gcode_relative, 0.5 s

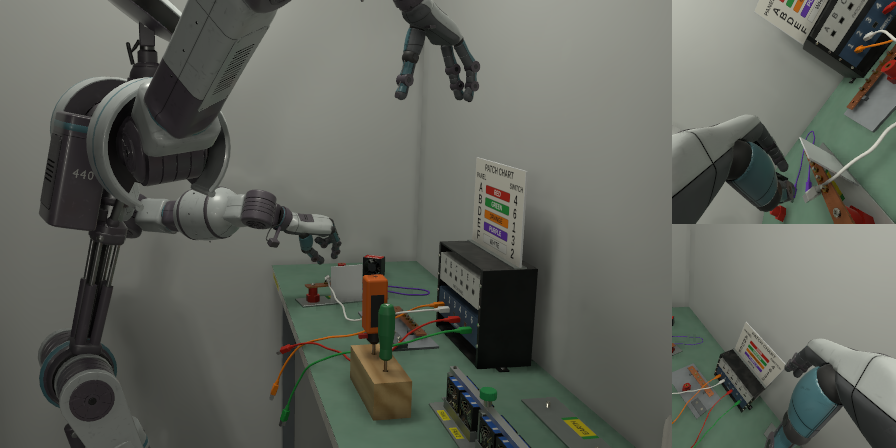R 500 -334 1456, 0 0 -100, 100 0 0, 119, tips 21 -14 152, 30 130 154, 6 130 155. L 602 236 1005, 49 30 -82, -86 34 -39, 7, tips 21 -38 153, 24 -77 155, 8 -55 93. Base. Camera -345 -1419 1470, 50 85 -19, 86 -50 2

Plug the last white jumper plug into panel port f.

T2 G91 G1 X-0.2 Y2.0 Z-24.9 A-0.4 B0.1 C1.0 S7.0
